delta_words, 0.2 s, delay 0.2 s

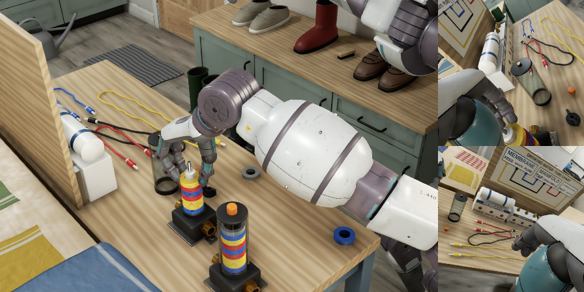R 75 515 1365, 0 100 0, -96 0 -29, 119, tips 21 -14 152, 30 130 154, 6 130 155. L -94 710 889, -1 100 -1, 84 0 -55, 35, tips 22 -28 153, 30 -83 154, 6 -83 154. Camera 859, -3 59 81, 100 5 0

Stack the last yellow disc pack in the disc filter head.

R right 0t500500500i500500500 L up 7 tipaway 0 open 6t500504500i500495500m499496500
